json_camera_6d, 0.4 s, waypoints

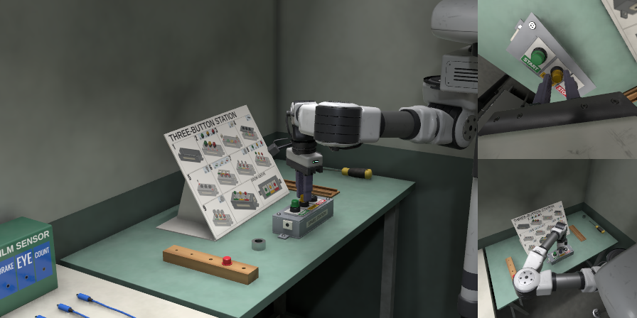R 174 96 1789, 3 96 28, -43 -24 87, 24. Camera 675, -1 -96 -28
{"arm": {"position": [0.174, 0.096, 1.789], "rotation": [-0.900, 0.143, -0.411, -0.434, -0.237, 0.869], "gripper": 0.024}}

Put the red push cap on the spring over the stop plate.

{"arm": {"position": [0.173, 0.083, 1.784], "rotation": [-0.900, 0.143, -0.411, -0.434, -0.236, 0.869], "gripper": 0.033}}
